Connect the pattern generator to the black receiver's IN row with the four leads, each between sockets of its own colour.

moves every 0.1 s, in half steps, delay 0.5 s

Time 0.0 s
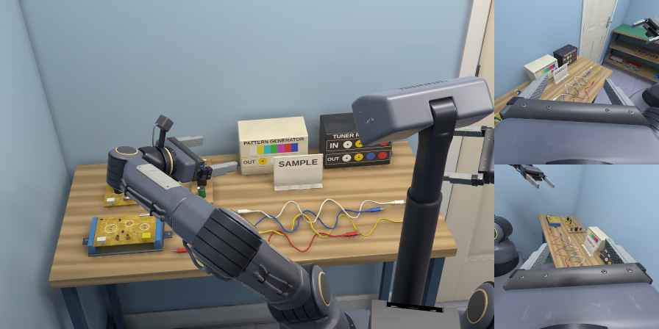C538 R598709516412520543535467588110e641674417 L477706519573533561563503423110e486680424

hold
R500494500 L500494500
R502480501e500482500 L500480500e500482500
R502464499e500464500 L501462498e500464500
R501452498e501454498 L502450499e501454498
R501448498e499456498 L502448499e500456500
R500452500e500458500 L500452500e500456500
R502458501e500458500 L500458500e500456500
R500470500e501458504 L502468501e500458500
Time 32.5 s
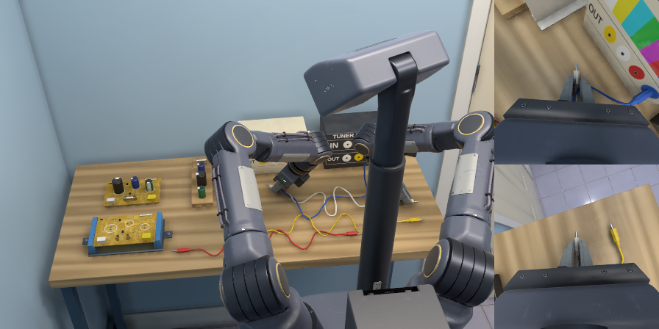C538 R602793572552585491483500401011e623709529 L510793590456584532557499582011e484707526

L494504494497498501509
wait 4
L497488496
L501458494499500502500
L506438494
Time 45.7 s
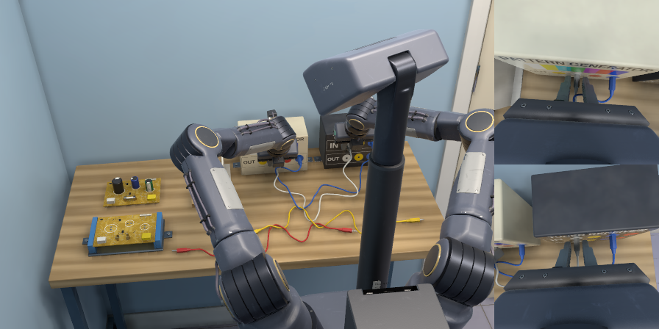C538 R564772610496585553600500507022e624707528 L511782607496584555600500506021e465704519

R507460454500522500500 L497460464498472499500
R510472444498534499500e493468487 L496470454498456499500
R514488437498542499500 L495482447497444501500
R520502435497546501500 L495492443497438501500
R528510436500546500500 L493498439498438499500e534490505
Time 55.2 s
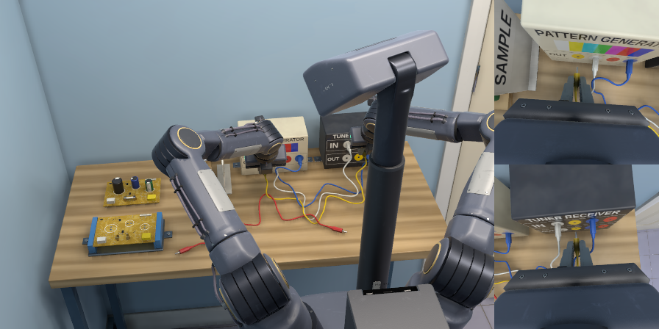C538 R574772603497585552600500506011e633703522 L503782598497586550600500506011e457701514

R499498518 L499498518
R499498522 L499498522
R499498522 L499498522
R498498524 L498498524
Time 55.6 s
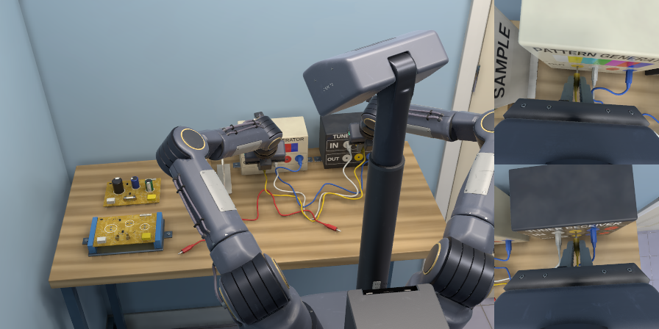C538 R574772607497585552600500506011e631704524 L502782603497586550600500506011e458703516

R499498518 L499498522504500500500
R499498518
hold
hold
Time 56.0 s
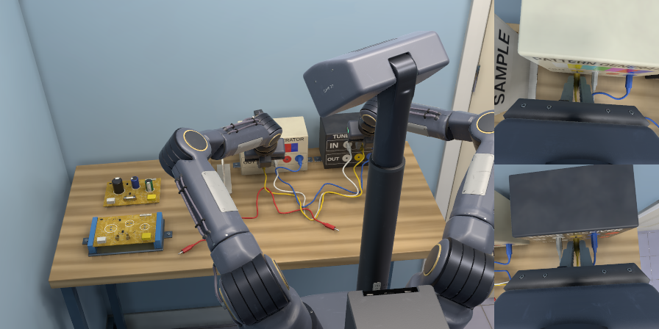C538 R573772610497586551600500506011e629706525 L502782605497587549600500506011e460705517

R501498507 L501498507
R501498498 L501498498e489496494
R500498496e511502497 L500498496
R500498496e504504500 L501498494
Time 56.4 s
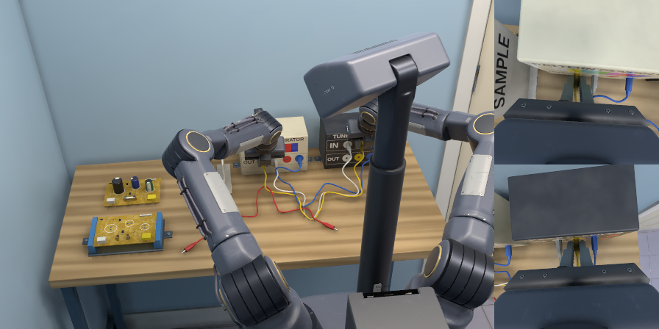C538 R573772611497587549600500506011e628707526 L502782606496588548600500507011e461706518

hold
hold
R500498500 L501498498
R501498503500500500511 L501498503500500500511
hold
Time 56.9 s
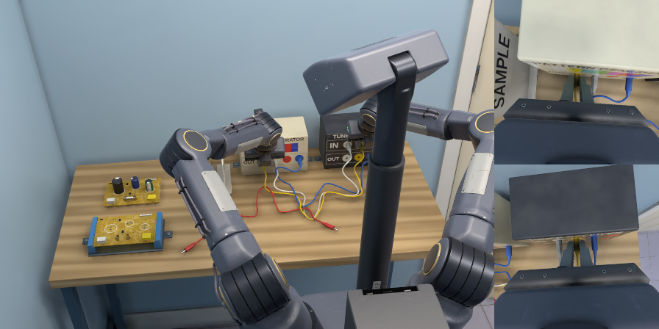C538 R573772611497586551600500506011e629706526 L502782606497587550600500506011e459705517

hold
hold
R499496497 L500496496
R499482490 L500480488
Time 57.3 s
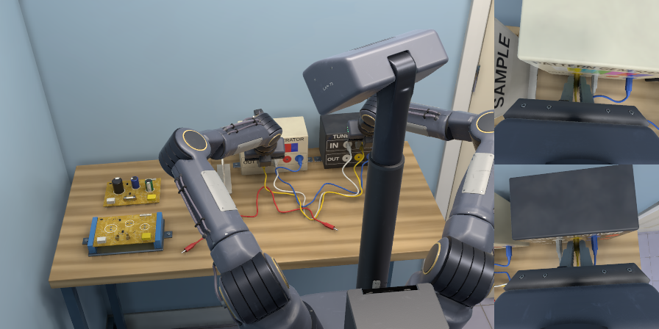C538 R573772611497586552600500506011e630706525 L502782606497586550600500507011e459705517

R502468480 L500466479500498500500
R504458468500512500500 L500458463500488500500
R508460456500526500500 L499460447500476500500
R507472447500542500500e486462488 L494472435500460500500
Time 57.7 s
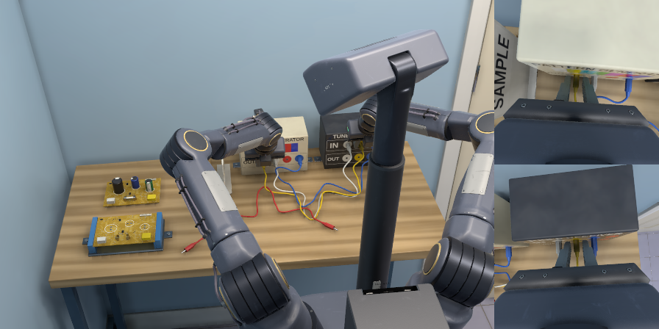C538 R574772611497586551600500506022e629706526 L502782607497586550600500507022e460705517

R507486438498556499500e475468495 L487486429498444499500e518464487
R496500436498564499500e460478506 L473498428497438501500e516474491
R485508439498564499500 L460506432499436502500e513480493
R474514443498564499500 L451508436500436500500e508486493
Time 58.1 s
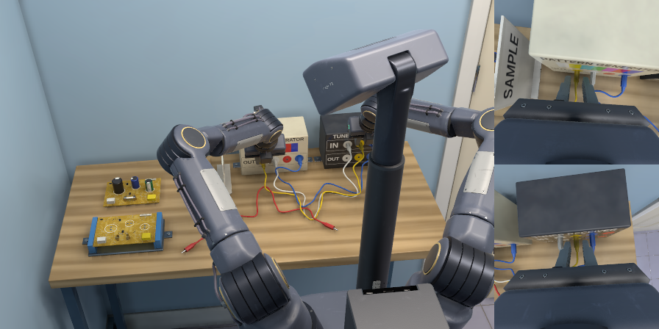C538 R574767608498586552600500503022e630702523 L502777602495586550599500510022e459700515

R468518446499564502500 L446508441498436499500
R463522448499566502500 L446510441498436499500
R462522452500566500500 L448510442498436499500
R462522452500564500500 L448510442500438500500
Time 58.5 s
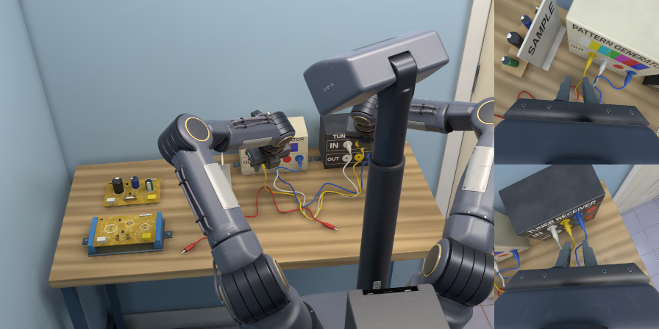C538 R575763596517586548594500467022e626695521 L499773589478587545590500544022e461691511

R461522451499564502500e436532524 L447510439500436500500
R460522448499566502500e440536522 L448510437498436499500e484504496
R457522449499566502500e443534517 L449510440498436499500e481506494
R459522450500564500500e442522509 L450510441500436500500e482504492
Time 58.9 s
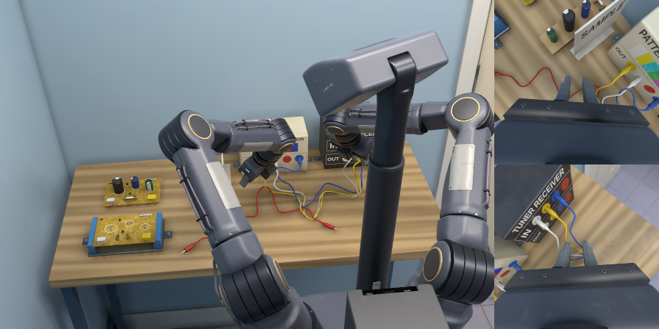C538 R568767584537586535569500427022e612695526 L488775576460587530560500580022e462688509

R459522450500564500500e443514503 L453508440500438500500
R457522449499564502500 L453508440500438500500
R455522450501564503500 L453510440500436500500
R457520454501562503500 L457510445500440500500
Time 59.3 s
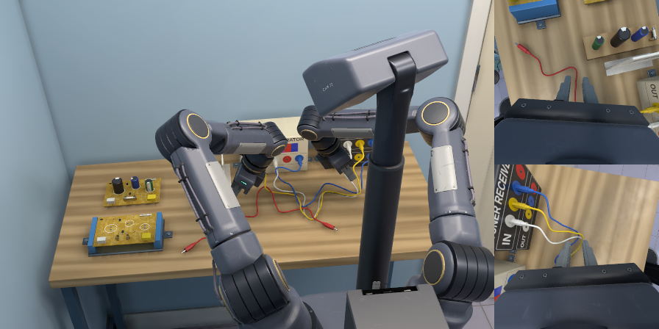C538 R560772574548587514528500404022e599700530 L477778563452587509518500598022e461687507

R461518455500558500500 L463508448498444499500
R469514465500546500500 L470504459500456500500
R479510477502530501500 L481502472500470500500
R488506484501516503500 L490502481500484500500
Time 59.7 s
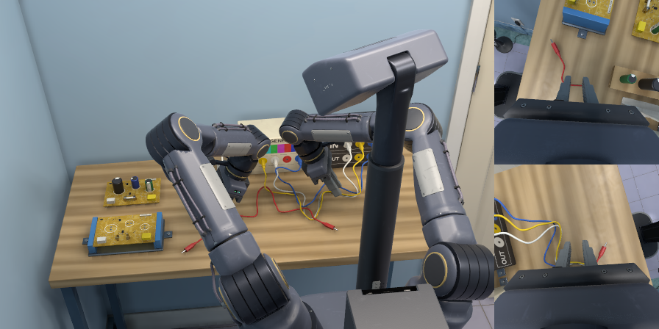C538 R551777564549587491481500402022e587704532 L466780551453587487472500596022e456687504

R491504488499506502500 L492500486
R497502494 L495500493
R500500496
hold
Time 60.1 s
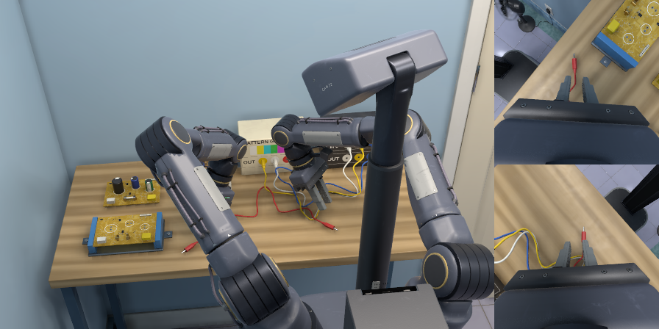C538 R542781556541587473444500417022e583708533 L458782541463588470437500577022e452686500

L501498498
hold
hold
hold
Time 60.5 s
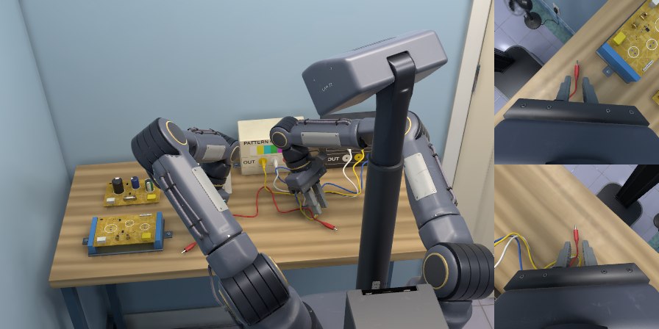C538 R540782553538587470438500422022e582709533 L456783538465588467431500573022e450686499

hold
L504498500
R504500497 L505498498
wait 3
R508510493e509510505 L497508494500498500500
R515522490e515512506 L491522488
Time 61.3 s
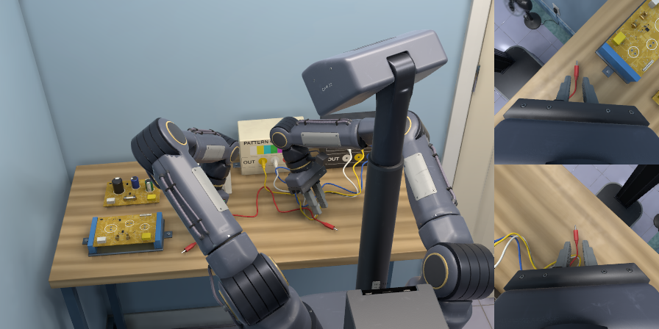C538 R540782553538587470438500421022e582709533 L456783538465588467432500573022e450686499

R521534487e518514508 L486534483500496500500e483520502
R519536486e515512506 L485536482
R517532486e513512505 L488530484
R513524489 L492522489
L497510494
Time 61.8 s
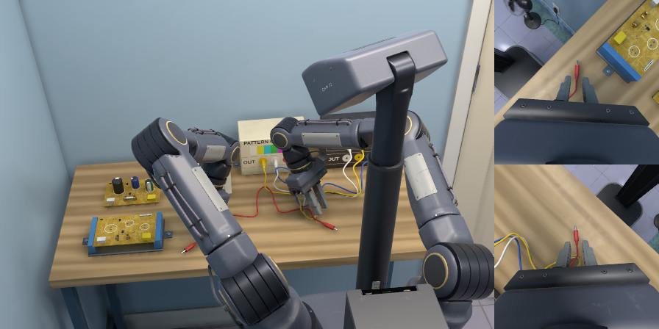C538 R540783553538587470438500421022e583709533 L456783538465588467431500573022e450686499

R504502497 L500502496
hold
R501498498500498500488 L503498499500500500488
hold
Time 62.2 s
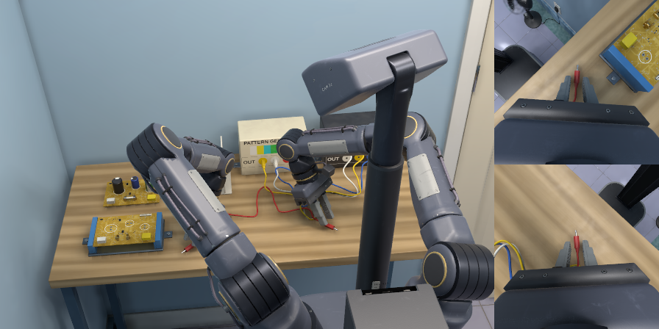C538 R544790550538587470438500421022e587712534 L453791535466588466430500571022e447689499

hold
hold
hold
hold
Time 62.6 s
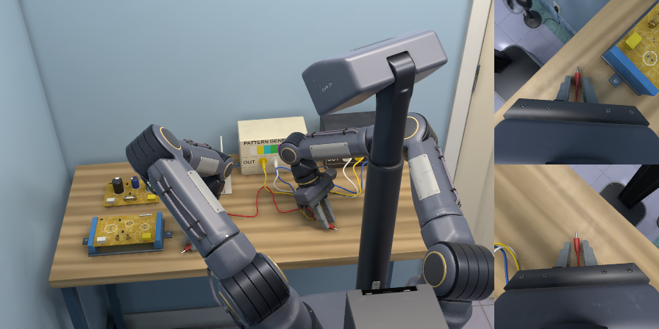C538 R545792550538587470438500421022e588712534 L452792534466588466430500571022e447690499

R503500499
R503504499 L501502498
R504508497500500500494 L501508498500500500494
R502508496500500500494 L501508498500500500494
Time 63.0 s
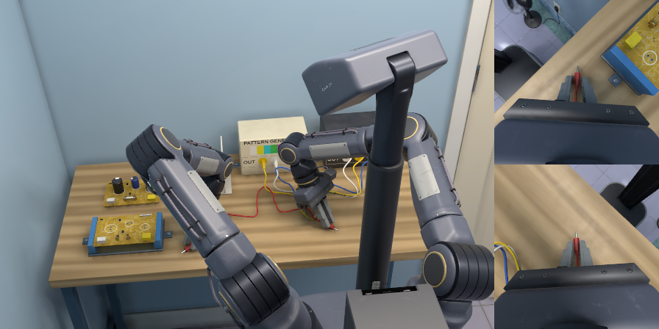C538 R545792550538587470439500421012e587712534 L452792534466588466430500571012e447690500

R502508496500500500494 L501508498500500500494
hold
hold
hold
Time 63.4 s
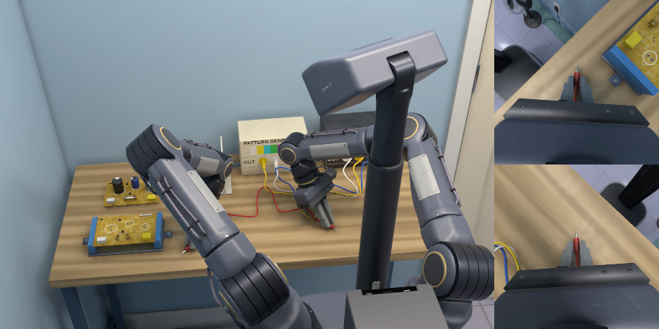C538 R545792550538587470439500421012e587712534 L452792534466588466430500571011e447690500

hold
hold
R501488498500498500500 L501484498501502498500
R503466499500492500500 L505460503501508498500
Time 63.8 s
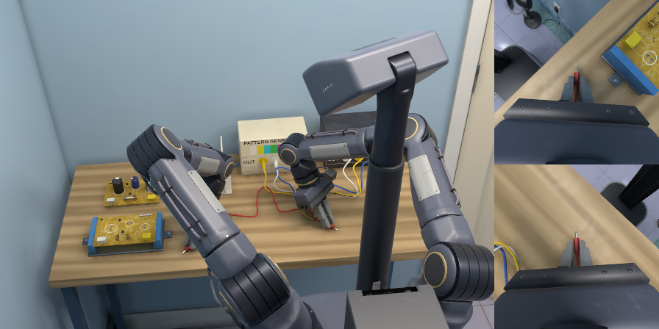C538 R545793550538587470439500421011e587712534 L452792534465587466430500571011e447690500

R510442503500476500500 L517436514502526501500
R519434511500458500500 L533432527500544500500
R534442525500446500500e517466489 L548448545500556500500
R545456538500442500500e530472491 L560470556500560500500
R555470546500440500500e539474492 L568484563499564502500
R557480550500440500500e544476490 L568488563502564501500
R557484550500440500500e547478489 L568488563502564501500
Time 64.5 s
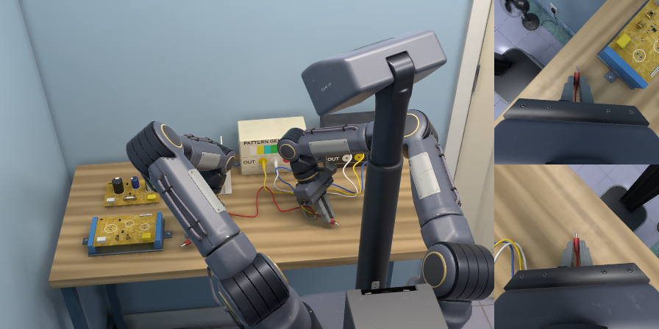C538 R545787551541587473445500416011e588708533 L453785536463588470436500577011e449686497

R555484549502440501500e552478488 L569488561500564500500
R555484549502438501500e559480484 L571488562500564500500
R555486549500438500500 L571490562501564498500
R554486550501440498500 L572490560503564499500
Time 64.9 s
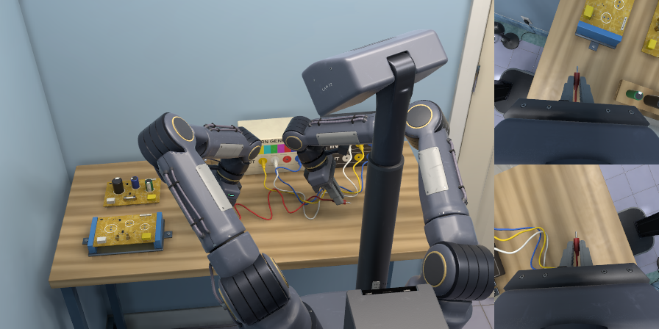C538 R554777558548587492484500401011e593701531 L465778547453588487475501597011e455684500

R553486549500440500500 L574490561503564499500e513516521
R551486549500438500500 L575488562500564500500
R552486547502438501500 L574488561500564500500
R552484547502438501500e573496467 L576488560501566498500
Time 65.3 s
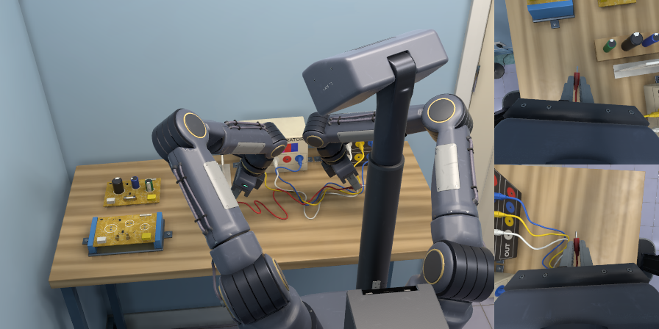C538 R566774569546588514528500404011e605696528 L480775561453587510522501598011e461685506

R548484545500440500500e569504470 L576490558501564498500
R547486547500440500500e565506469 L573490558502564501500
R546488548500438500500e561512472 L573494558503564499500
R535500549502442501500e552528485 L559516551501554498500
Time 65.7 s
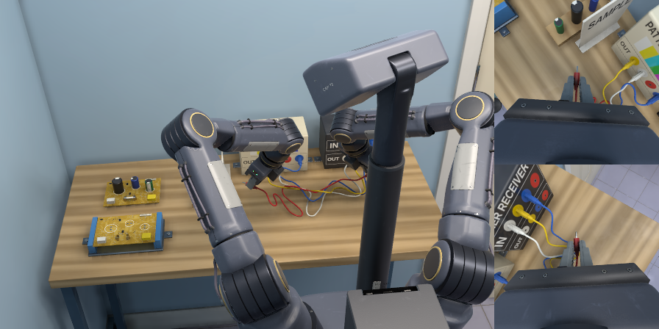C538 R577771580536588532567500426011e618692523 L495773574462588530564501577011e464688510

R523510549503446499500e539540499 L542536544501542498500
R510516540501456498500 L521542528500526500500
R501514528500468500500 L506534515500514500500
R497510514500484500500 L499524506
